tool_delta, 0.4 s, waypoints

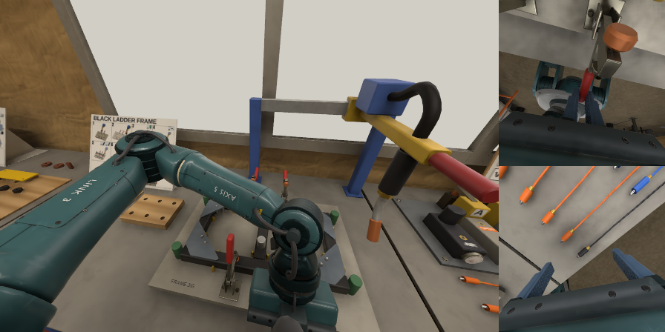R 518 390 -23, 0 100 1, 76 0 -65, 110. L 48 372 50, -9 88 -47, 98 0 -19, 13. Base. Camera 462, 0 54 84, 100 0 0

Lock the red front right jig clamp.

R500500500 L505500439500514500487
